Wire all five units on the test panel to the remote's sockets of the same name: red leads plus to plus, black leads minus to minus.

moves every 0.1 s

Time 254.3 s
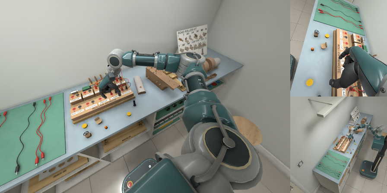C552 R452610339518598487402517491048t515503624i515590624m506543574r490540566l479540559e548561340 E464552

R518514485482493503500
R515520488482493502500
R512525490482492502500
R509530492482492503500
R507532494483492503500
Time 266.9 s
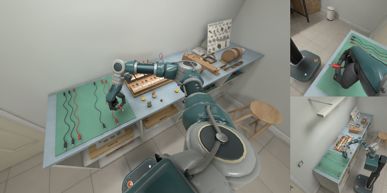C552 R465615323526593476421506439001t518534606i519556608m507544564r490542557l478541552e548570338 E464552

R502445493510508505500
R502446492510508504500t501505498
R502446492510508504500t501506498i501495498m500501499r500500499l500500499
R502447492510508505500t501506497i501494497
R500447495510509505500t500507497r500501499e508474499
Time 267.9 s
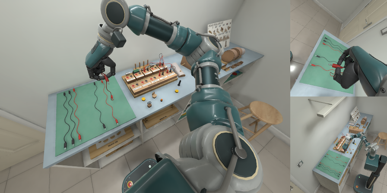C552 R460564329505600508405507469001t518534606i519556608m507545563r490543556l478542551e555545338 E464552

R475482537511508505500m500500502r500499501
R473486540511508505500t501505498
R473488541511508505500i500495497m499500500
R474488542511508505500t501506497i500494497m500500499r500501499l500501499
R473488542511508505500t501507497
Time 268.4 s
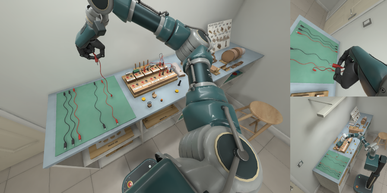C552 R446557352499597526401503485001t518535606i519556608m506545564r490543557l478542551e544542340 E464552

R473489541510508505500t501508496i502493496m500500499e481493501
R482493527507505504500
R493497510504502502500i501493496
Rt500507497
Rt500505498i500496498r500500499
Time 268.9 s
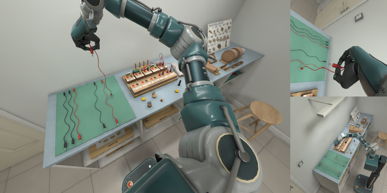C552 R439554362497594534400500492001t518535606i519556608m506545563r490543556l478542551e539539340 E464552

R500500498t500503499i500497499
Ri501497498m500500501r500500501l500499501
Rr500499501
R500500498m500500502r500499501
hold
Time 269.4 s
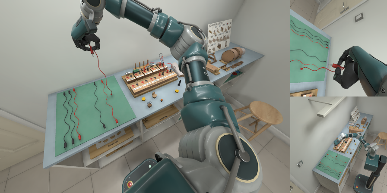C552 R439554362497594534400500492001t518535606i519556608m506545565r490542557l478541552e539539340 E464552

R500500498
hold
hold
hold
hold
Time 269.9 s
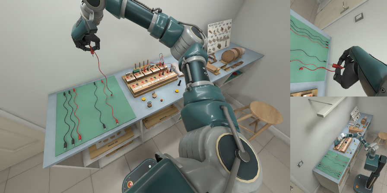C552 R440554362497594534400500492001t518535606i519556608m506545565r490542557l478541552e539539340 E464552

hold
hold
hold
hold
hold
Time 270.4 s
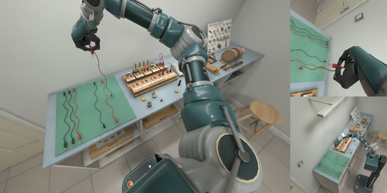C552 R440554362497594534400500492001t518535606i519556608m506545565r490542557l478541552e539539340 E464552

hold
R499497498501501500500
R499488498506503499500
R498478498510505499500
R498472498513507499500
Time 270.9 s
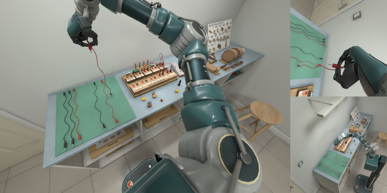C552 R439548362500590543400501497001t518535606i519556608m506545565r490542557l478541552e538536339 E464552

R499473497513507499500
R502480491513507499500
R507487485513507499500
R510484480513507499500
R512477478513507498500t501505497i500496498
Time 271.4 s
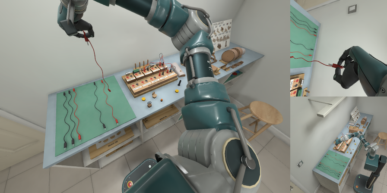C552 R443537357509577563401502511001t518535606i519556608m506545565r490542557l478541552e537529338 E464552

R511477478513508498500t501506497i500495498m500500499e500479493
R510483479513508499500m500500498r499501499l501501499
R512496477513507499500t501507497i501494497
R515510475512506498500t501508496i501493496
R515519475510505498500
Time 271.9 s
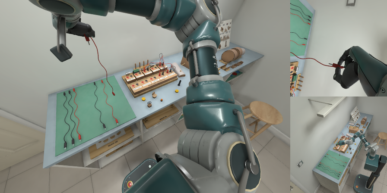C552 R450534346519560577403500524000t518535606i518556608m506545563r490543556l478542551e537521335 E464552

R514524477506505499500t501508496i502492496r500500499
R513525485503503499500
R513525495501502499500
R512527505
R510530512500502500500t501506497i500494497m500500499e515516504
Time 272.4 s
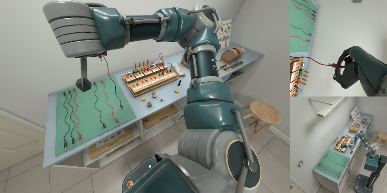C552 R457548343523557579404500528000t518535606i520556608m506545563r490543556l478542551e540526337 E464552

R506532518t500504498i499496498e514517503
R503533522500501500500m500500501r500500501l500500501
R506531528500501499500m500500502l500499501
R511527533501501499500r500500501
R516524535501501500500
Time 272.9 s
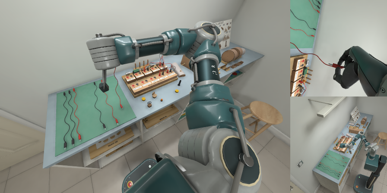C552 R462565359526556579405501531001t518535606i518556608m506545564r490543557l478541552e549536338 E464552

R519523535501501500500i501496498l501500501
R521523536501502500500m500500501e529514494
R521524536r500500501
R524524533
R529526529501501500500t501505498i501495497m500500499r500500499l500500499
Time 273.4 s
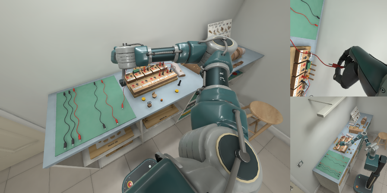C552 R474578378528555578406501533001t518535606i519556608m506545565r490543558l479541553e564545335 E464552

R534527526i501496498
R536528523501501500500t500504498i500496498r500500499
R537529522500502500500
R537530522m500500501r500500501l500500501
R534532522501501500500
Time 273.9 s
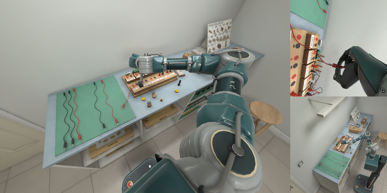C552 R494594392531555578407501536001t518535606i518556608m506545564r490542558l478541552e579553327 E464552

R531534521501501500500
R527537520501501500500e510505493
R525537518501501500500
R522528515501501500500
R520520511500502500500l501500500
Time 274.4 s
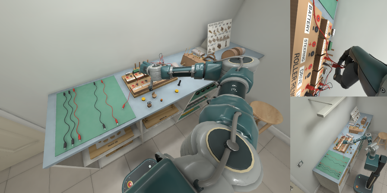C552 R508612402532554578408500538001t518535606i518556608m506545565r490543558l478541553e585556323 E464552

R515517509
R512519509501501500500
R509522508
R506521506
R503513503
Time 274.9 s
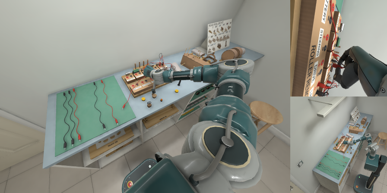C552 R513623407534553578408500539001t518535606i518556608m506545565r490543558l479541553e584559323 E464552

hold
R500499498
hold
hold
hold
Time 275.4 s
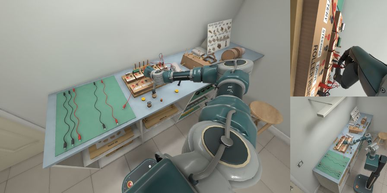C552 R513623407533553578408500539001t518535606i518556608m506545565r490543558l479541553e584559324 E464552

hold
R500498499
hold
hold
hold
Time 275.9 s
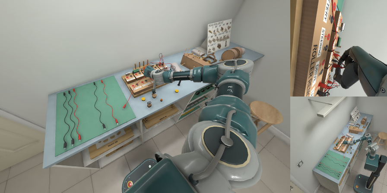C552 R513623407533553578408500539001t518535606i518556608m506545565r490543558l479541553e584559324 E464552

hold
hold
R501505499504501501500
R501511498507501502500
R500510498505500502500
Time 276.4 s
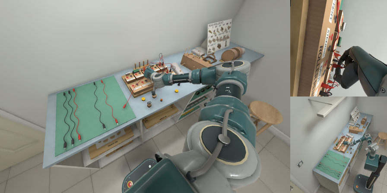C552 R514626407533549580408496540001t518535606i518556608m506545565r490543558l479541553e583561324 E464552

R499506498i501496498
R499504498
R500504498
R500502499t500504499
hold
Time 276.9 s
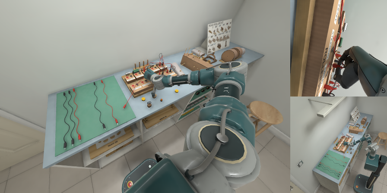C552 R514628407533549581408495540001t518535606i519556608m506545565r490543558l479541553e583562324 E464552

hold
hold
hold
hold
R500501498501500500500
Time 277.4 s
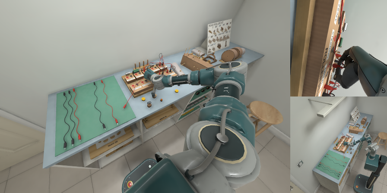C552 R514628407533549581408495540001t517535606i519556608m506545565r490543558l479541553e583562324 E464552

R500502498t502507497i501493496
R500503499t502511495i502490494
R501503499t503515492i503486491r500500499
R501503498t503518490i503484489m500500499l500500499
R501504498t503520488i503481487m500500498r500500498l500501499
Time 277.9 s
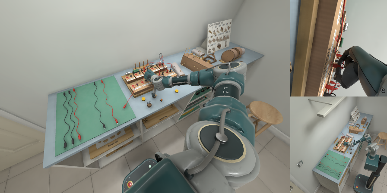C552 R514629407533548581408495540000t517536606i519556608m506545564r490542557l478541552e583563324 E464552

R501504499t504521486i505480485l500501499
R501504499t504523484i505478483r500501499
R502504499
R502505498
R502506497
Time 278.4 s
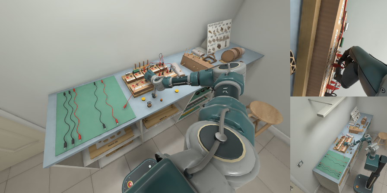C552 R514630407533548581408495540000t517536606i518557608m506545563r490543556l478542551e583563325 E464552

R501507496
R500507497
R499508498
R500508498
R500507499
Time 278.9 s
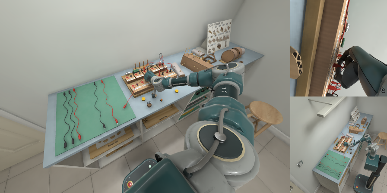C552 R514631407533548581408495540000t517537606i518557609m506545563r490543556l478542551e582564325 E464552

R501506499
R502507499
R502508498
R501507498
R500503498
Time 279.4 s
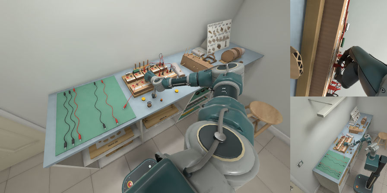C552 R514631408533548581408494540000t516537606i518557609m506545563r490543556l478542551e582564325 E464552

R499500499
R499499499
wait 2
Rt503512494i503487492
R500500499t499500500i500499500
R499500498t500499500i500501500
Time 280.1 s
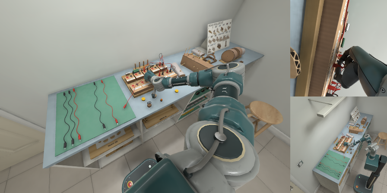C552 R514631407533548581408495540000t517536606i518557609m506545563r490543556l478542551e582564325 E464552

R500498498t500498500i500502500
R499490498t500498500i500502500e503493499
R499481497t500497500i500502499
R498473496500500500500t500493500i499508499m500499504r500498503l501498502
R497469494499500501500t500495500i499507499m500498507r500499503l500499503
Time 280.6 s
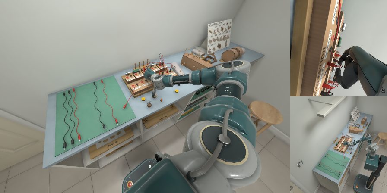C552 R514625406533548581408495540007t517531606i518562608m506544564r490543557l478541552e584560323 E464552

R493464489494500503500m500499507r500498506l500498505
R489463484488500505500t501499500i500501500m500500506r500499504l500499504
R482470478485499506500m500501504r500500504l500500503
R478482472483499507500r500500502l500500502
R475491468482500507500m500500502r500500502
